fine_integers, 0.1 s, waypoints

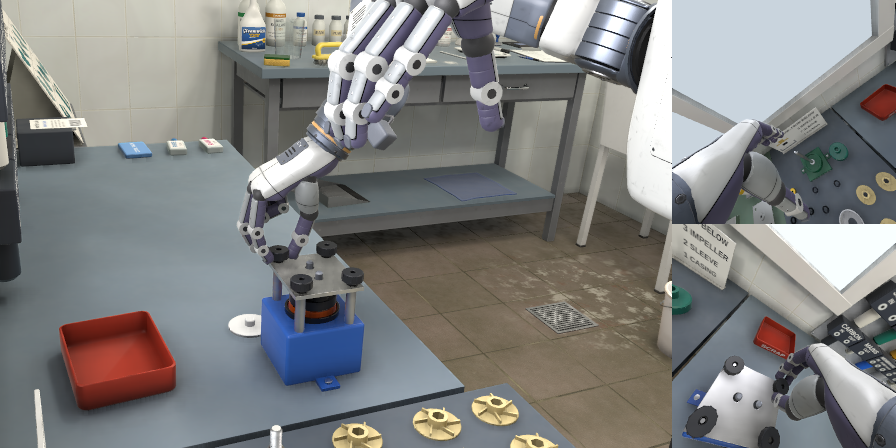R 545 -224 139, -1 -1 -100, 99 -13 0, 16, tips 16 33 124, 24 64 125, 6 64 126, -10 43 55, -22 42 51. L 572 116 390, 0 0 -100, -100 0 0, 96, tips 15 12 123, 21 -106 124, 4 -106 125, -13 -107 122, -28 -104 102. Base. Camera 819 528 505, -39 -84 -38, -92 39 6
54455,-22419,13858,23659,20661,-121,1613,1564,3262,12438,2402,6391,12517,591,6358,12556,-1005,4332,5543,-2205,4198,5069,57197,11583,39049,22206,-22206,15,9600,1509,1199,12309,2107,-10566,12423,399,-10620,12530,-1252,-10689,12155,-2813,-10438,10221,0,0,0

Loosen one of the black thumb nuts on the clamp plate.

54455,-22419,14058,19949,24308,35,133,1669,5457,11639,2202,5291,12217,571,5351,12149,-1020,4359,5532,-2166,4198,5061,57252,11599,39139,22211,-22207,9,9600,1509,1199,12309,2107,-10566,12423,399,-10620,12530,-1252,-10689,12154,-2813,-10438,10221,-3,-21,-3
